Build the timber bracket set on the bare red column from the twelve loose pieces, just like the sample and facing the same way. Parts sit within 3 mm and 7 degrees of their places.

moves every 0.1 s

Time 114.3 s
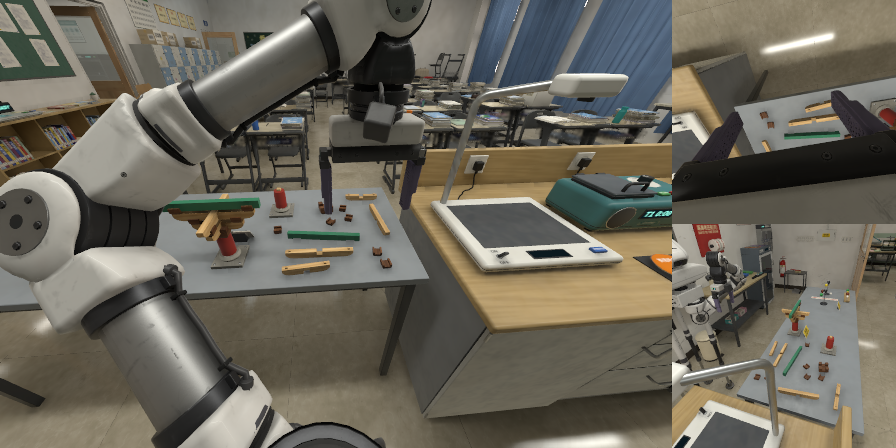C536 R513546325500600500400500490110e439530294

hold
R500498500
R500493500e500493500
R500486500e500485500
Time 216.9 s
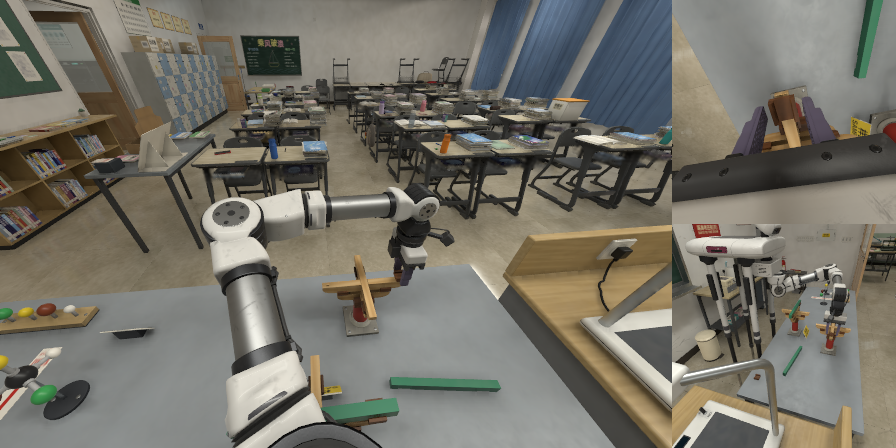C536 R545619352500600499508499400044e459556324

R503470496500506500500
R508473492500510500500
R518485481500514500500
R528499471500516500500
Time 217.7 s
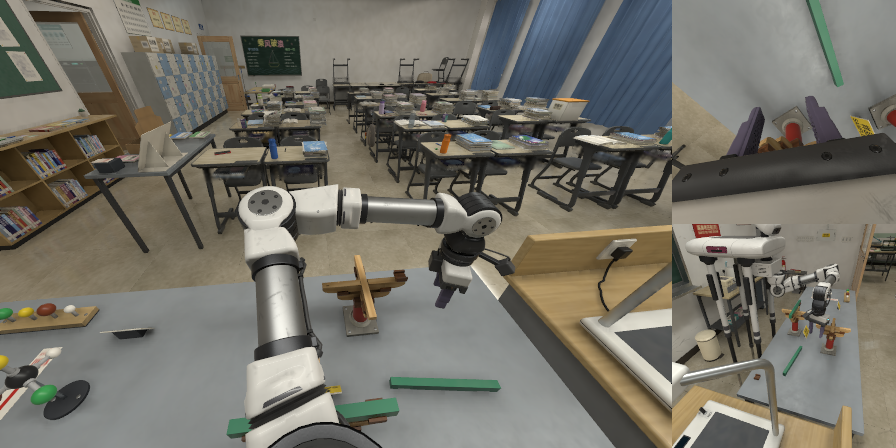C536 R564615331499600500466500406052e472553328

R536520462500518500500
R537521463500519500500
R537522463500519500500
R536522463499519499500e542516508
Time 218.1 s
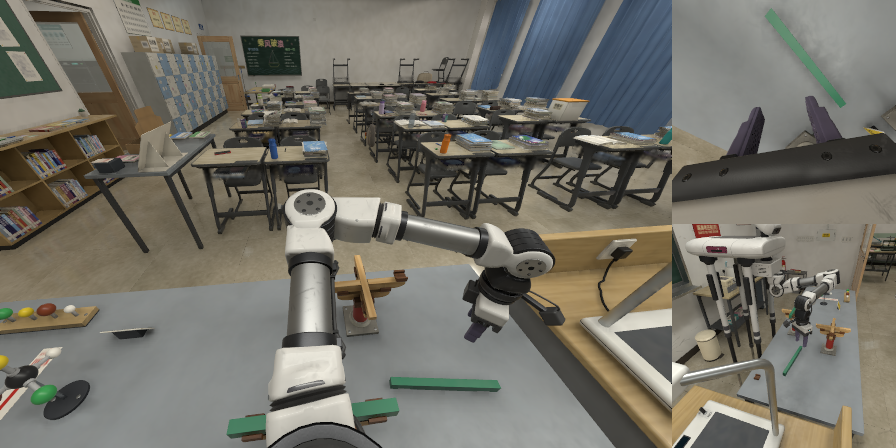C536 R579624315499600501443500418052e489557333

R536522463499518499500e543516506
R536522463500518499500e546515503
R536522463500519500500
R535522463500519500500
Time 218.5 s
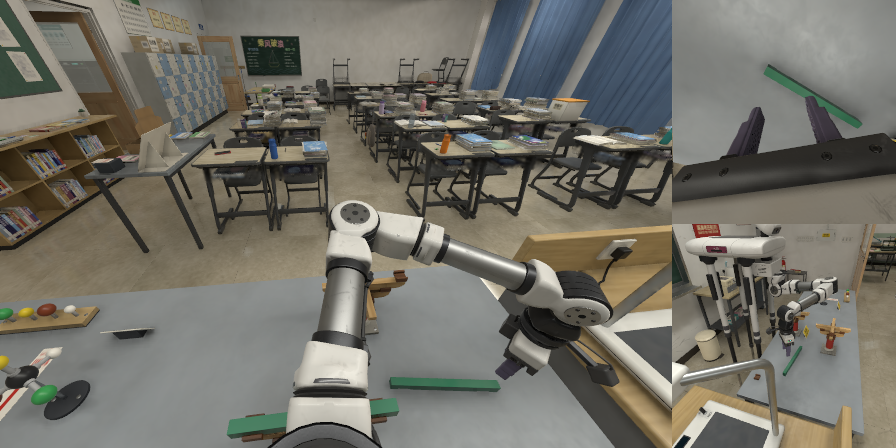C536 R594633300499600500423499436052e508563334

R535523463500518499500
R535524463500518499500
R535525464500519500500
R535525464500519500500
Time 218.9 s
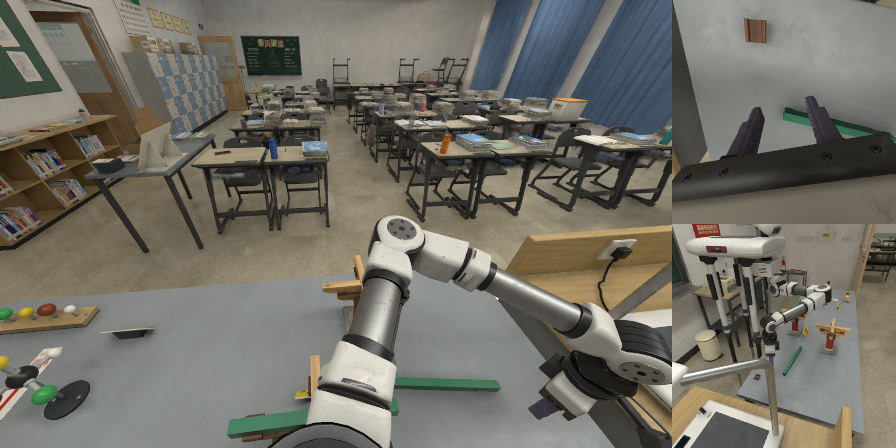C536 R608643285499600500409499459052e528569330

R534525465500518499500
R532525467500517499500
R527523471500515499500
R522521477500513500500
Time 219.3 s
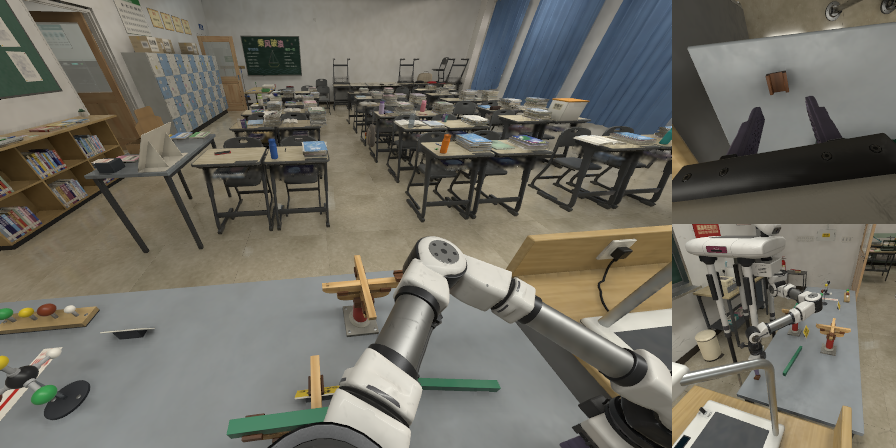C536 R619652273500600500402500479052e545576322

R513517486500509500500
R506514494500505499500
R502508499500502499500
hold
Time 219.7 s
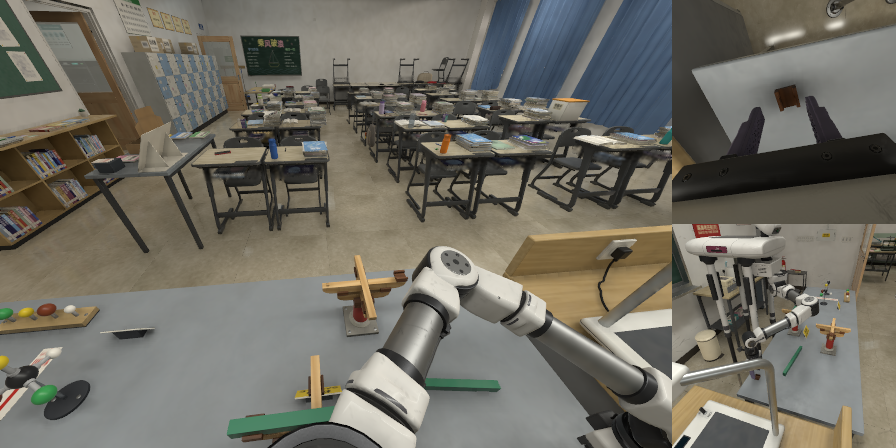C536 R623658269500600501401500488052e550579319

hold
hold
R498505500499499500500
R497510501499498500500
R496514501500497500500
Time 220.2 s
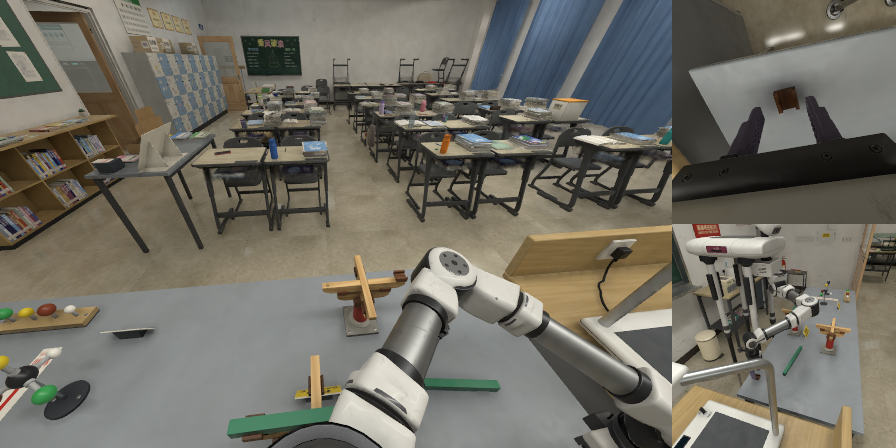C536 R622660269500600500401500487052e549581320

R497513501
R498514501
R500514500500499500500
R500513500
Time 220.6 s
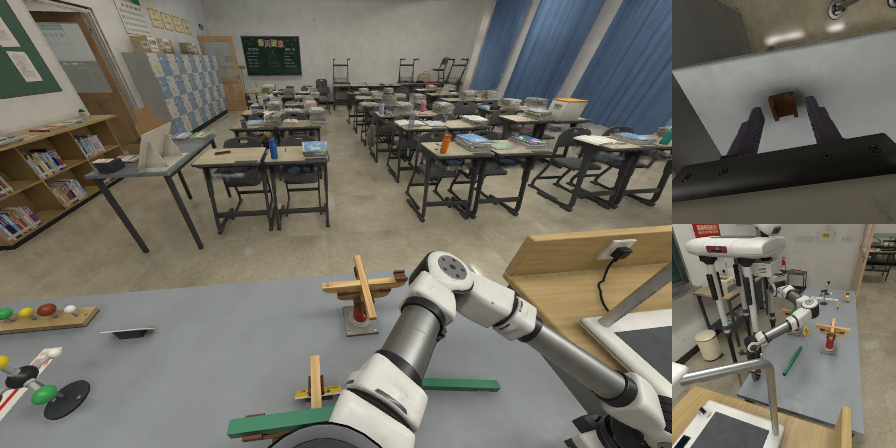C536 R621666270500600500401500485052e549583320

R500510500
R500506500
R500502500
hold
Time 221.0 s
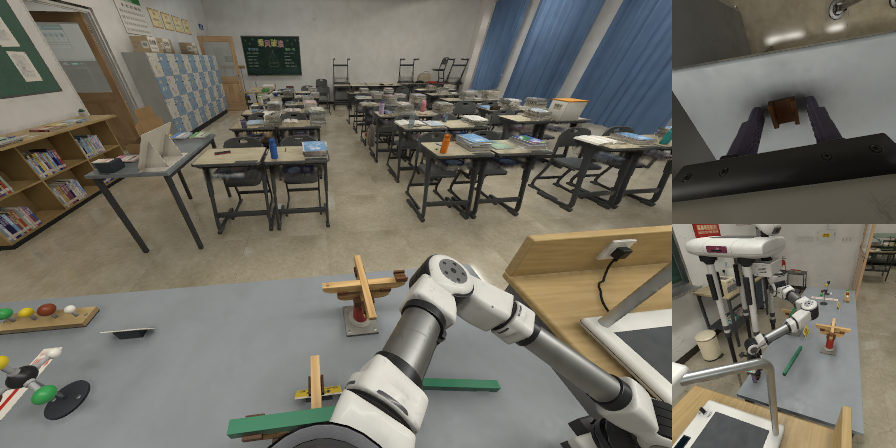C536 R621668270500600500401500484052e550585319

R500500500500500500460
R500500500500500500460
R500500500500500500460
hold
R500500500500500500460
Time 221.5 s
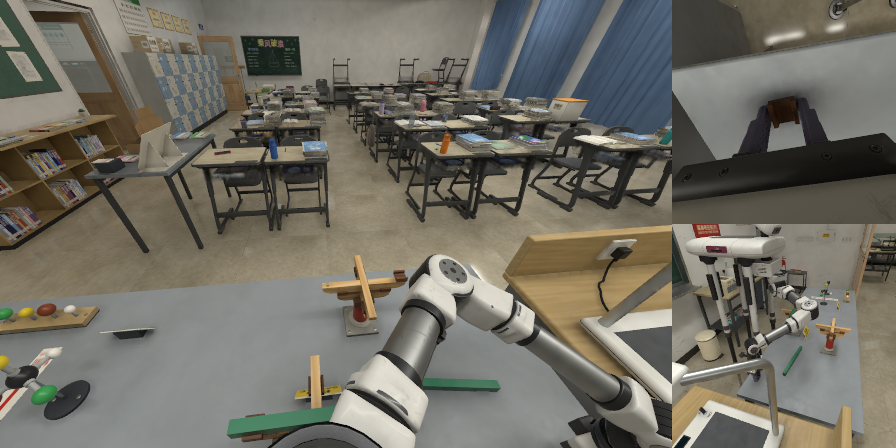C536 R621668270500600500401500484030e549585319

R500500500500500500466
hold
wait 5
R498487501
R494475503500498500500
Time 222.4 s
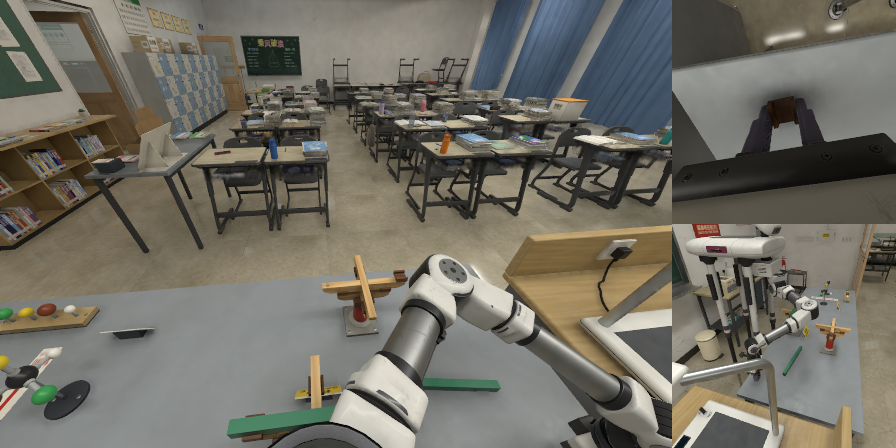C536 R621667270500600500401500484029e549584320

R484465510500493500500
R473462516500488500500
R466462522500486500500
R461466523500485501500
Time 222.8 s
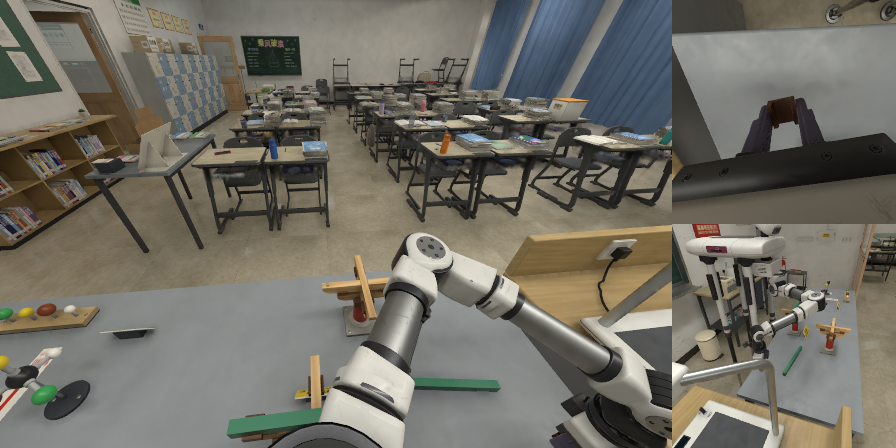C536 R612652276501600500404501471029e538575326

R459469525500485501500
R458471525500485501500
R457473526500485500500
R456475527500485500500e443486510
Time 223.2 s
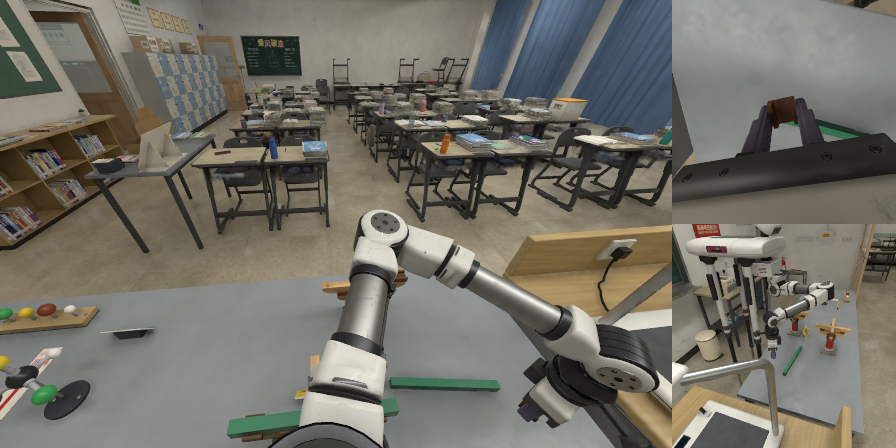C536 R597641285500600500412500453029e518566333

R455476528499485501500
R454477528500485501500
R454479528500485501500
R454480527500485500500
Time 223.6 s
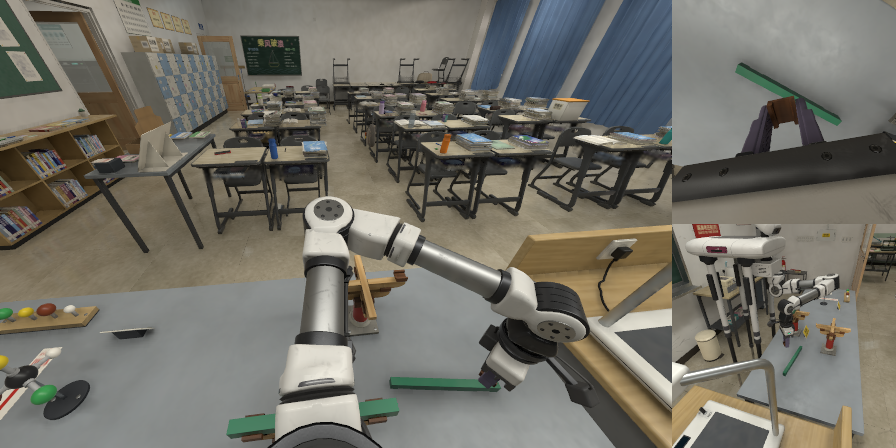C536 R576630297500600500425500434029e493560334

R454481528500485500500
R453481528500485501500
R453482528500485501500
R454482528500485501500
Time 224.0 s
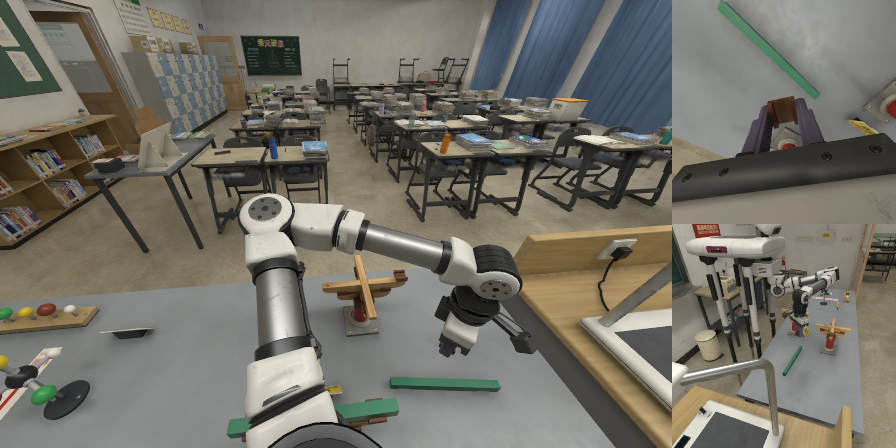C536 R557622309500600500441500419029e468556328

R453483529500485500500
R453484529500485500500
R453484528500485500500
R453484528500485501500
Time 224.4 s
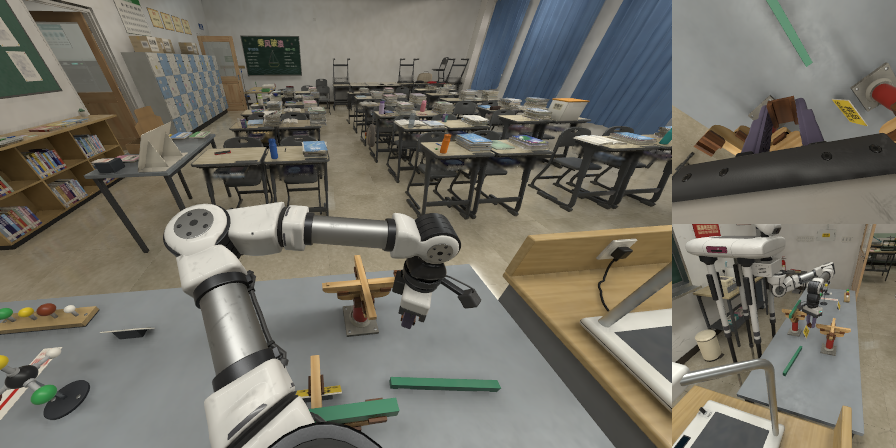C536 R538615321501600500460500408029e447555317

R453486529500485501500
R452487529500485501500
R452488529500485500500
R452490528500485500500
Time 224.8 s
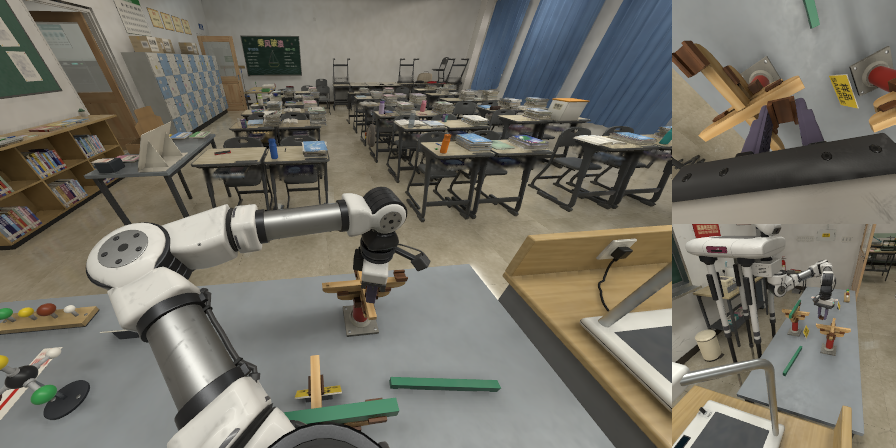C536 R519609333500600500481500402029e433555304

R452495528500485501500
R454501527500486501500
R461509524500488500500
R470515518500490500500
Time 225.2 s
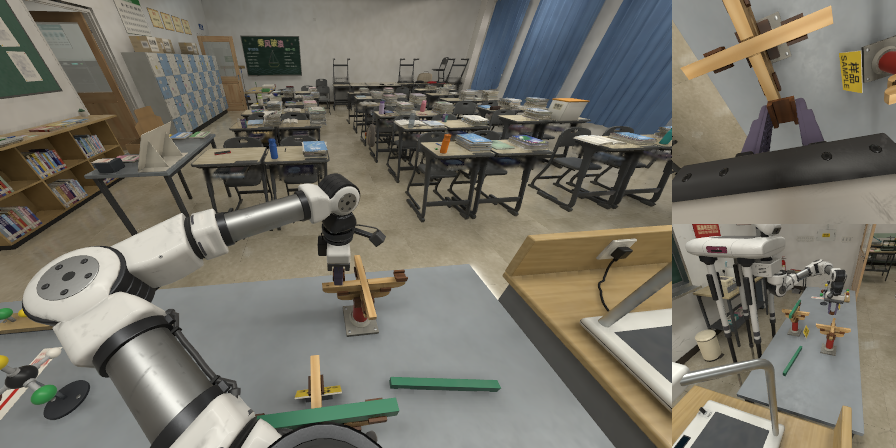C536 R501609344501600499500499400029e425557295

R481516512501492501500
R489513507501495501500
R495508503
R498503501
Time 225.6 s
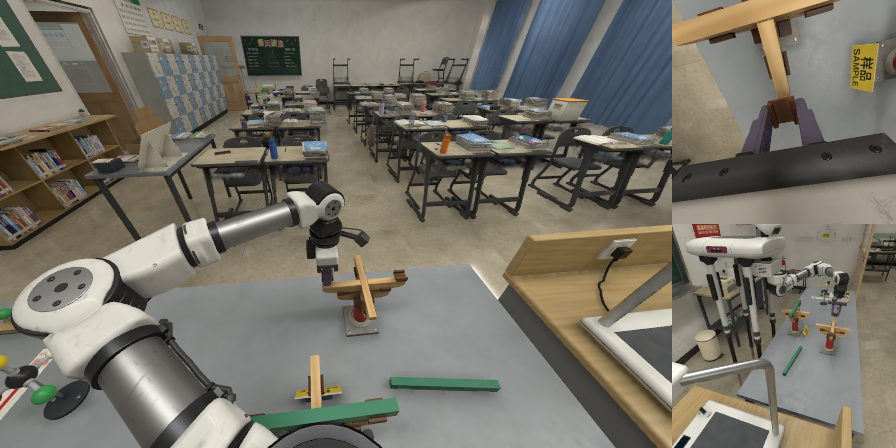C536 R495615348500600500508500400029e423560293

hold
hold
R500505499
R500510499500500499500
R500512499
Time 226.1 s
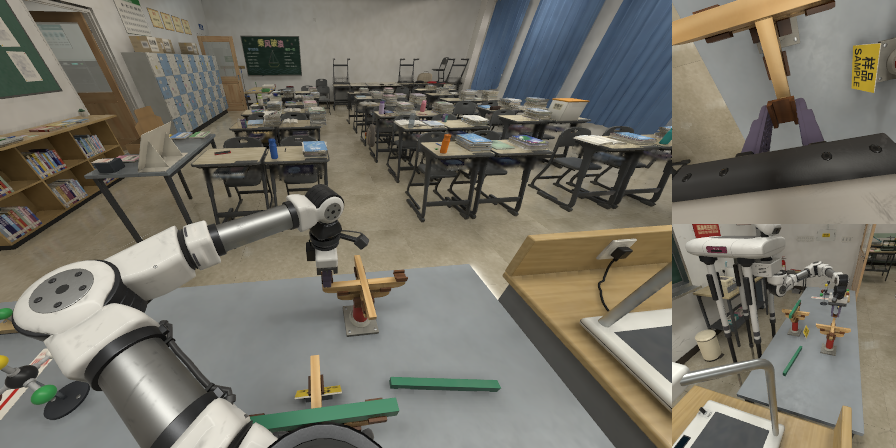C536 R495617348500600500508500400029e422561293

R501509500
R501507500
R501506500
hold
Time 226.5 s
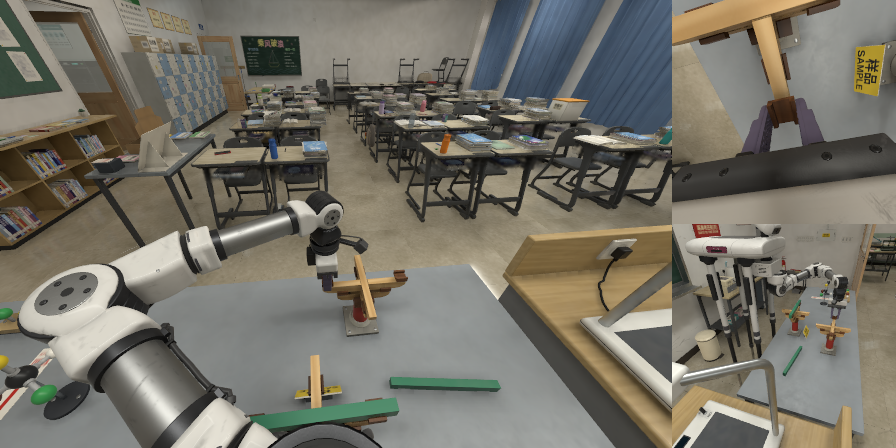C536 R495620348501600500508500400029e422562293

hold
hold
R500500500500500500515
hold
hold
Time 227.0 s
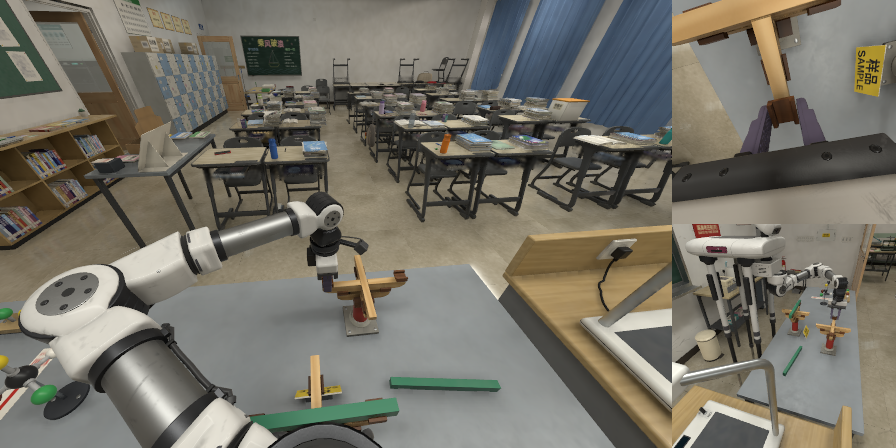C536 R495621348501600500508500400039e422562293

hold
hold
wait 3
R500487500
R500474499500500500496
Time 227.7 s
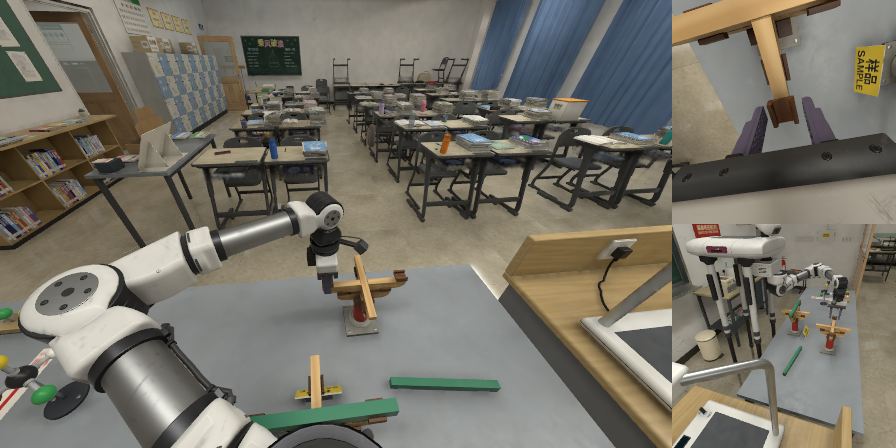C536 R495619348501600500508500400044e422562293

R502465498500501500500
R508465496
R522475490499501500500
R536489483499501500500
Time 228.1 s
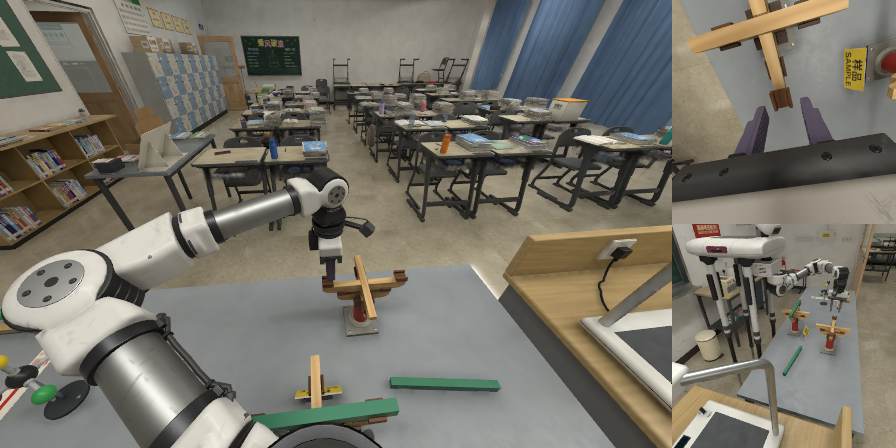C536 R499606346501600500507500400040e425555293

R545503478500502500500
R549510476500502500500
R549516476500502500500e524500529
R549519477500502500500
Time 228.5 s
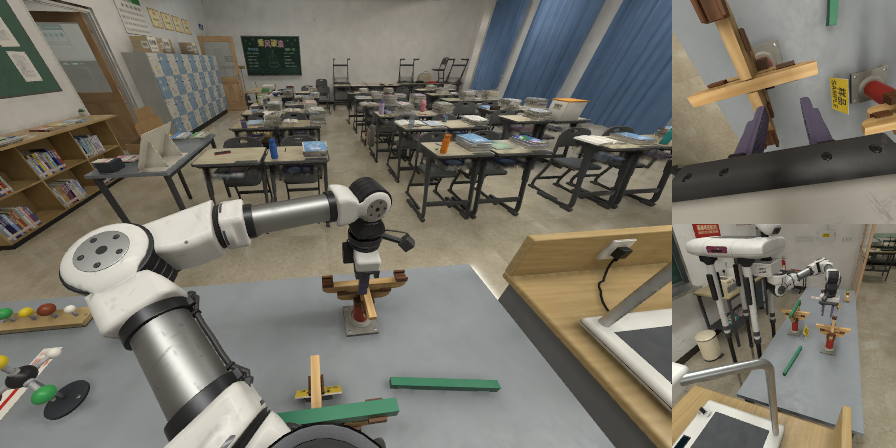C536 R518609336500600500504500400040e433552303

R547523477
R545526478500502500500
R543530478
R543531480500502499500
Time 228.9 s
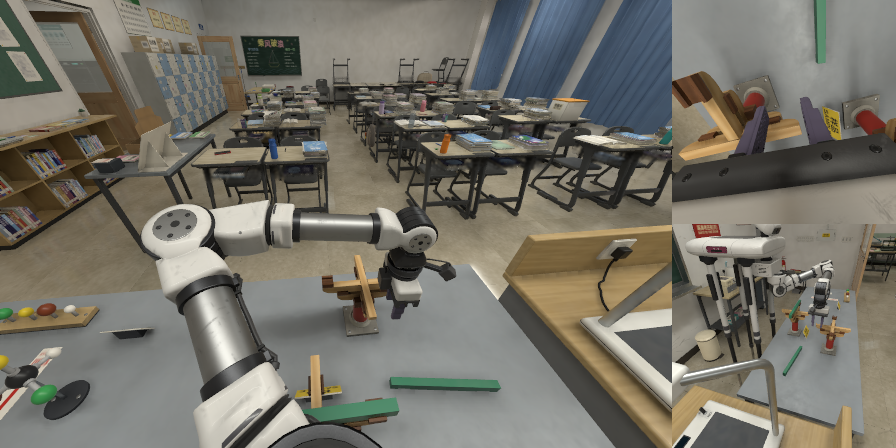C536 R536619327499600500502500400040e447553316

R543531479
R543531479500502499500
R544530478
R544529479500502500500
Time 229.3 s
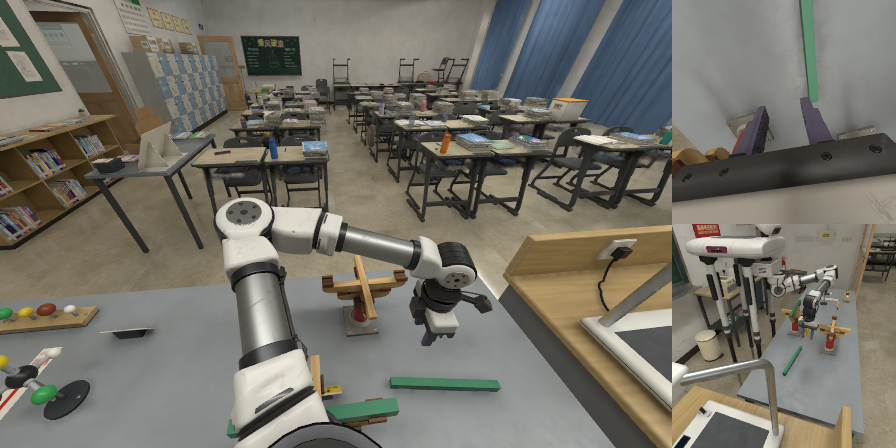C536 R554632318500600500500500400040e465557327

R544529478
R544529478500502499500
R543528479e551521513
R541527480500502500500
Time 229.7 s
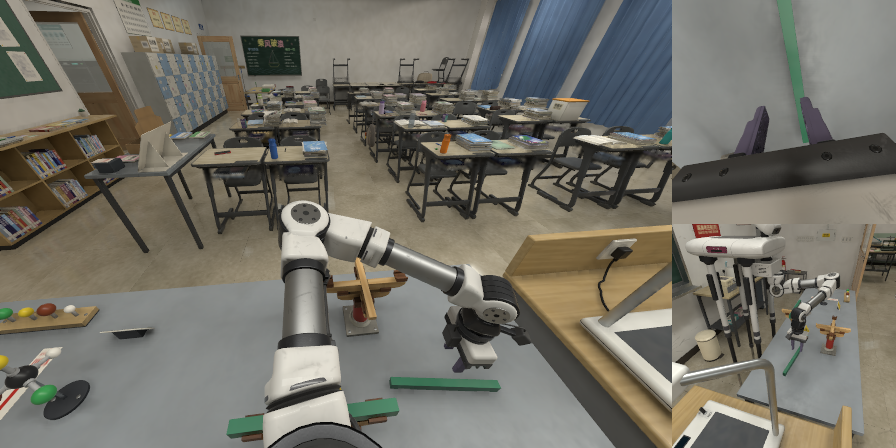C536 R572644308500600500497500400040e487564334

R535525483
R528522486
R516519492500501499500
R506515497
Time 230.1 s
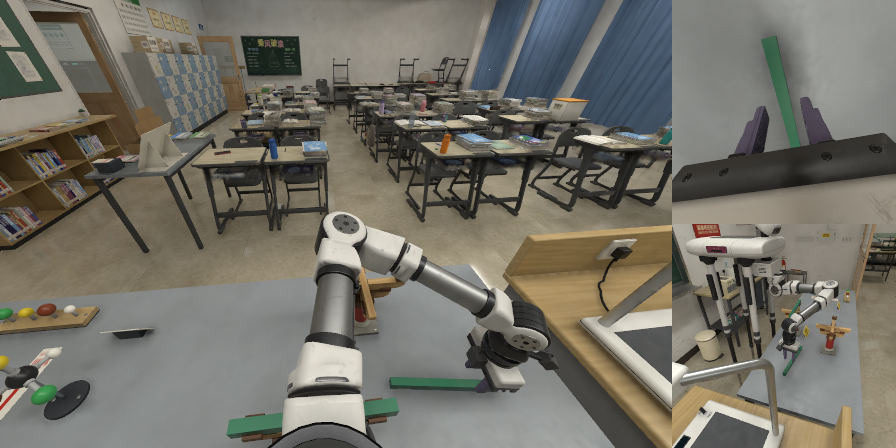C536 R583654302499600500496500400040e503571336

R501509500
hold
hold
hold
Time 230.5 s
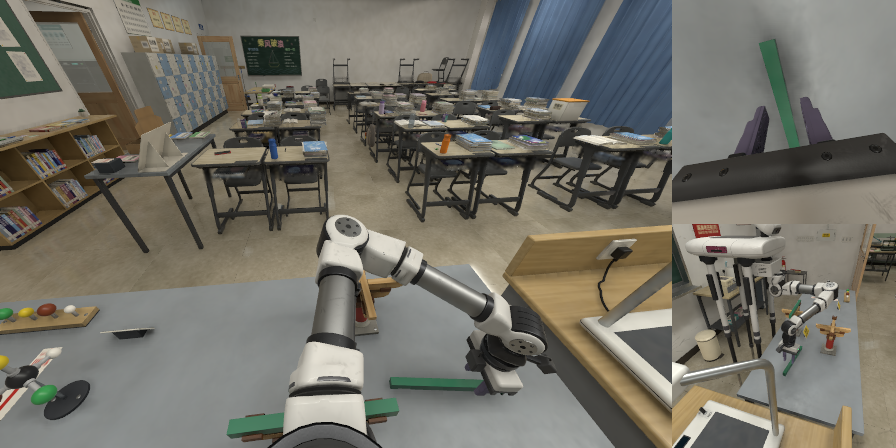C536 R584656302500600500495500400040e503572336

R500510502
R500521503
R500524502
R500519500
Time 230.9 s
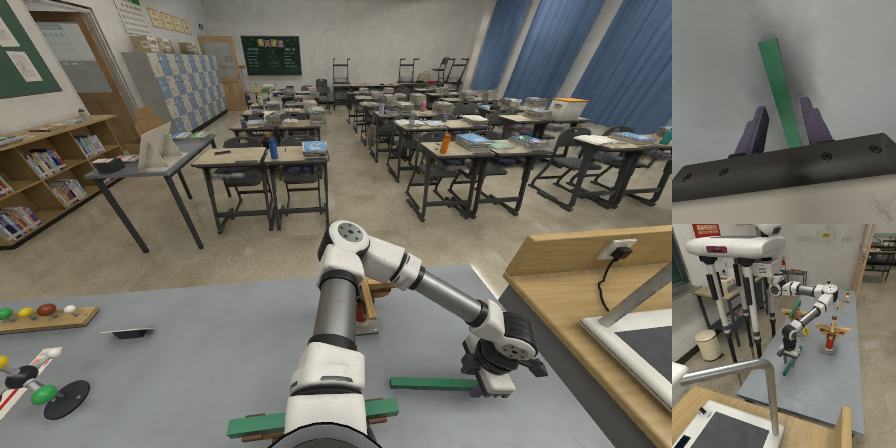C536 R584664303500600500495500400040e504576336

R500515499
R500512500
R500507500
hold
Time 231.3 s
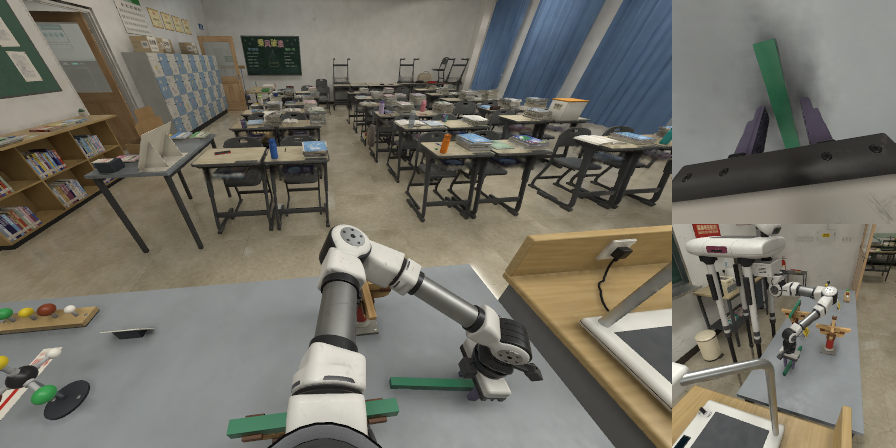C536 R584668303500600500495500400040e505579336

hold
R500500500500500500460
hold
hold
hold
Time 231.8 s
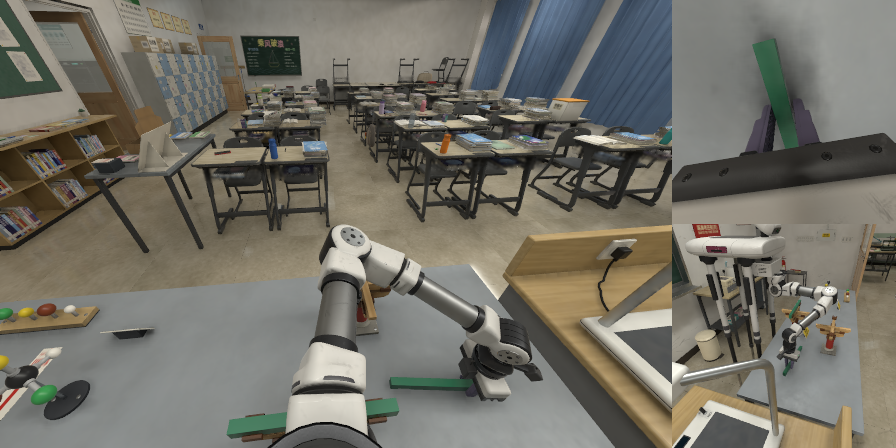C536 R584668303500600500495500400018e505579336

hold
hold
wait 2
R500488501
R499475501
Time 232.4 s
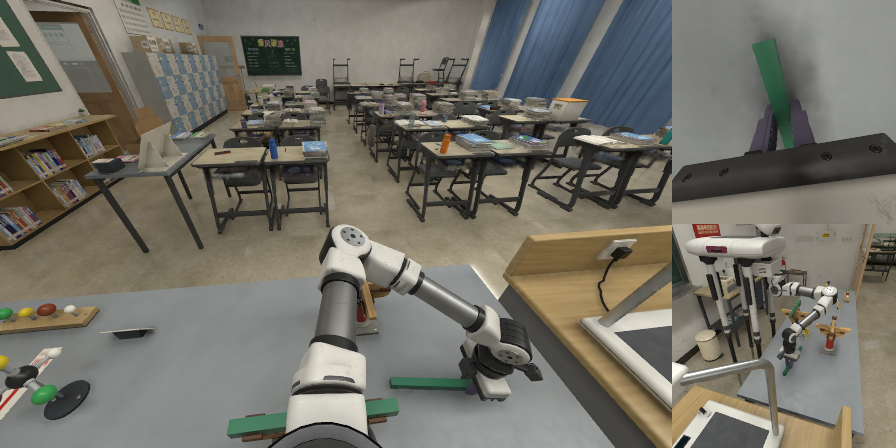C536 R584666303500600500495500400017e504578336

R495460503500499500500
R491452505
R485449509500498500500
R480450510500498501500
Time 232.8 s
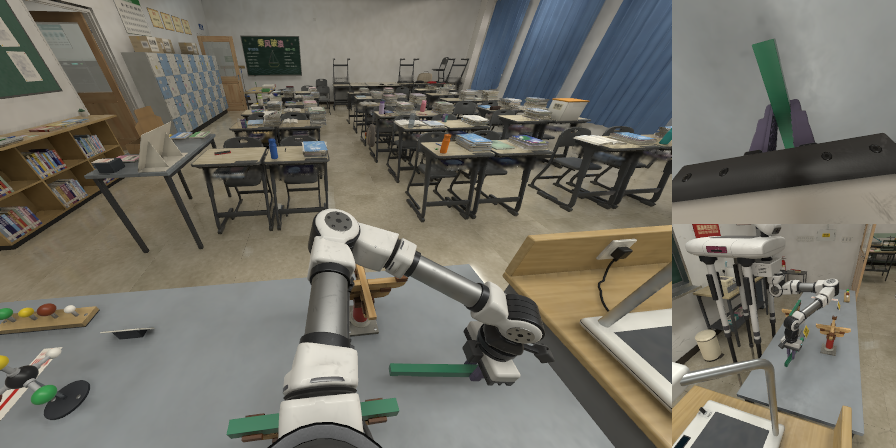C536 R580648305501600500497500400017e497567335

R475452511500498501500
R473453511500498500500
R472454512500498500500
R471456515500498501500
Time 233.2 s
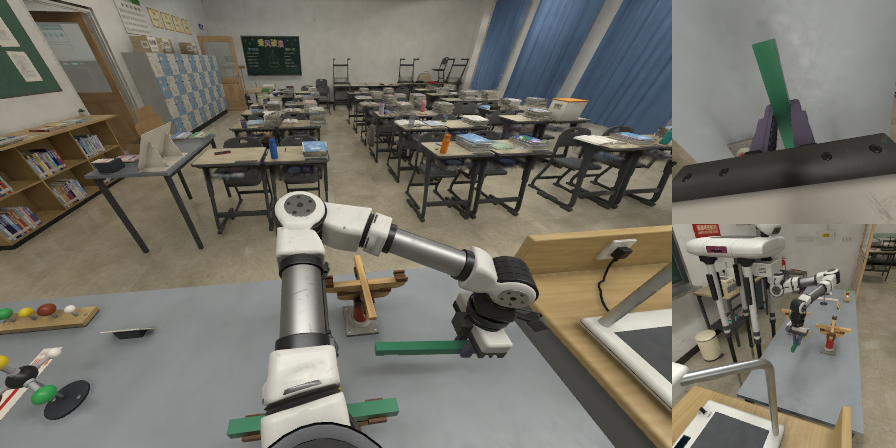C536 R570628310501600500500500400017e482556332

R470459519499498501500
R469463524499498501500
R468469532500498500500e465497486
R468476538500498500500e467501487
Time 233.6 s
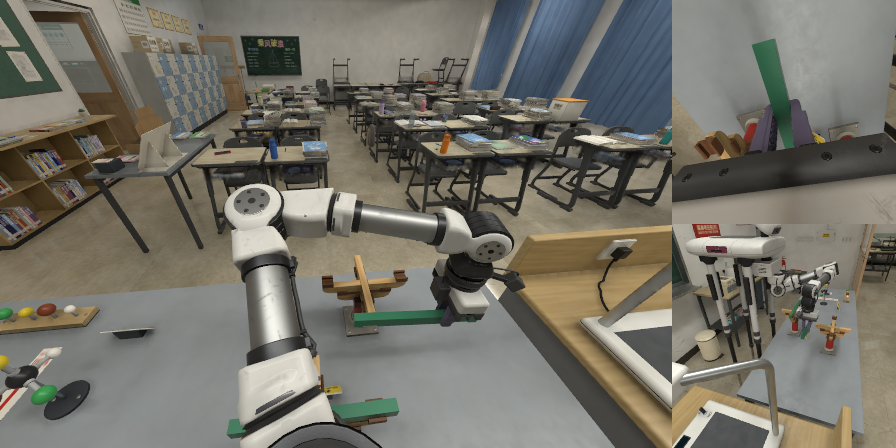C536 R557613320500600500503500400017e466551326

R468483541500497500500
R467486542
R467490541500498501500
R468493540500498501500
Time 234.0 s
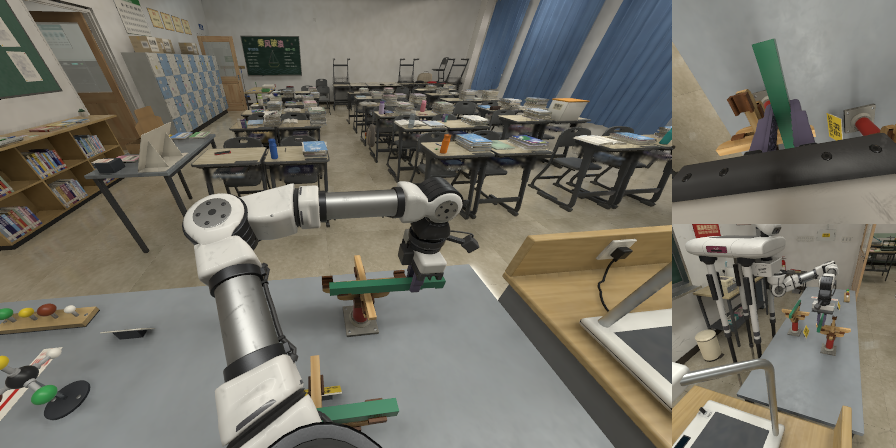C536 R544607337501600499506499400017e455553321

R474500535
R480505529501498500500
R489509520
R494510512
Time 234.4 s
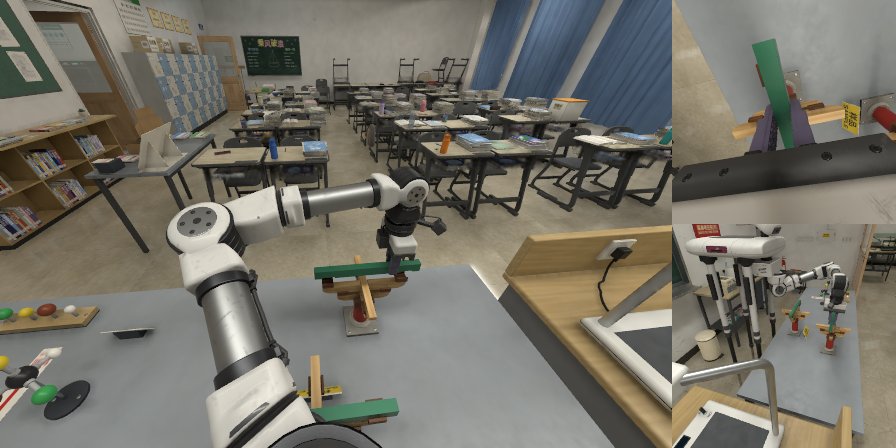C536 R536608349501600500508500400017e450555319

R498507505500500501500
hold
hold
hold
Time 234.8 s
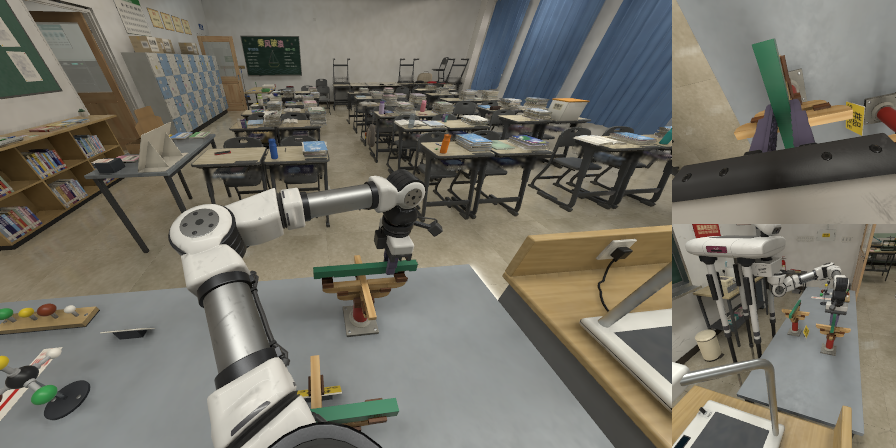C536 R535610351500600500508500400017e450556319

R500508501
R500516501
R500518501
R500513500
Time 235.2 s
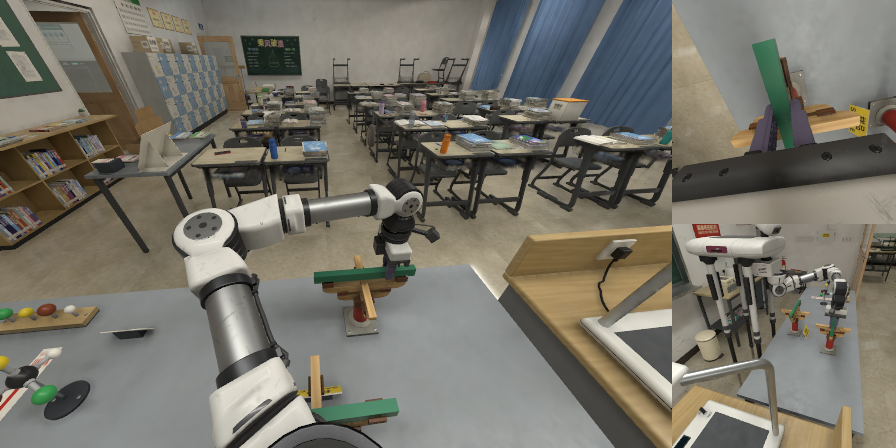C536 R535616351500600500508500400017e450558320

R500509500
R500507500
hold
hold
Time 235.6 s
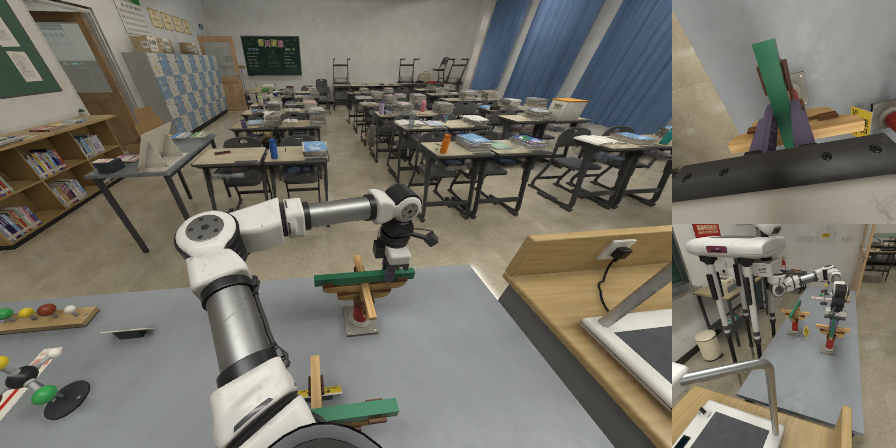C536 R535618351500600500508500400017e450560320

R500500500
hold
R500500500500500500515
hold
hold
R500500500
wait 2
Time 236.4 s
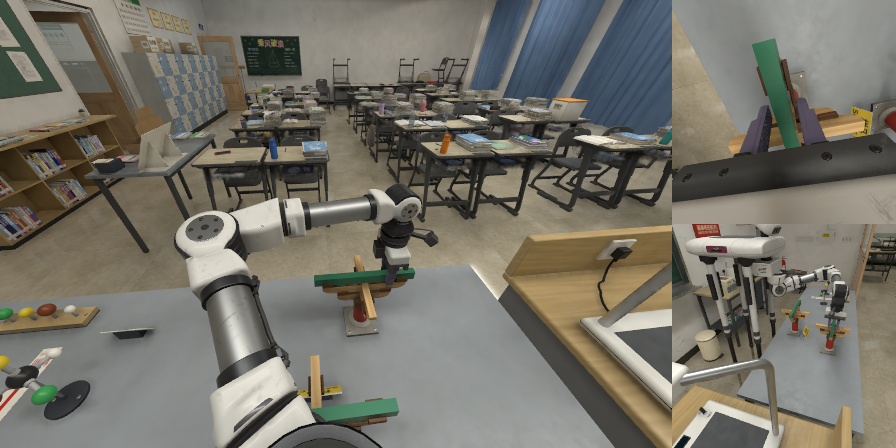C536 R535618351500600500508500400032e450560320

hold
hold
R500490500
R500478500500500500540
R500465500500500500540
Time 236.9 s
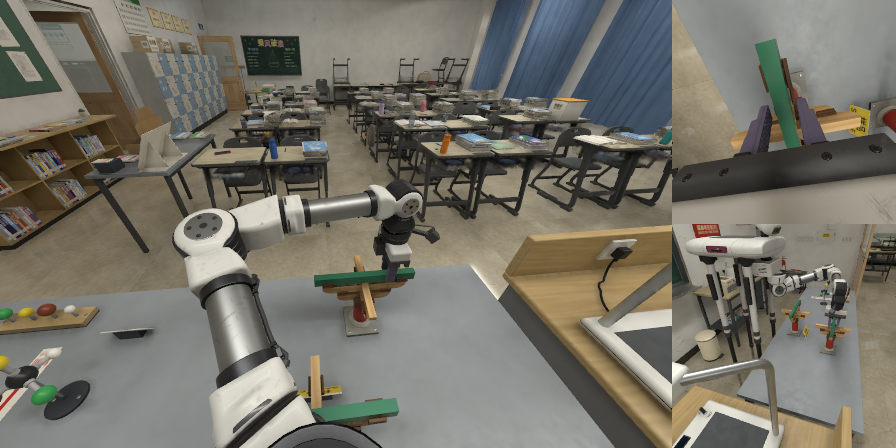C536 R535614351500600500508500400032e450558320

R500459500500500500540
R500461500500500500540
R500467500500500500532
R500477499
